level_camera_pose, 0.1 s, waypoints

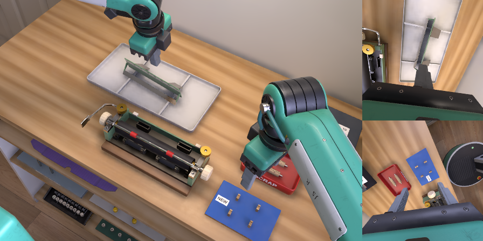R 184 622 336, 0 100 0, -75 0 -67, 70. L -32 669 670, 9 99 14, 49 -16 85, 0. Base. Camera 812, 4 81 59, 100 -5 0
R546655334500600500425500433070 L492667418509599514549484585000 B500500500

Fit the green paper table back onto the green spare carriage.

R546655334499600500426499433070 L491669418509599514549483585024 B499500500
